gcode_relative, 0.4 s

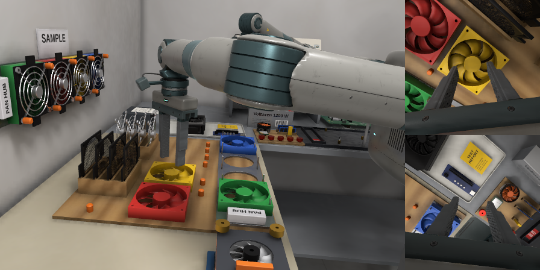R 464 -461 175, 0 0 -100, -87 -50 0, 56. L 667 10 75, 0 0 -100, 71 -70 0, 58. Base. Camera 555 778 385, 5 -95 -30, -100 -7 6

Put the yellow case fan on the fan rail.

T2 G91 G1 X-0.2 Y-0.1 Z-25.4
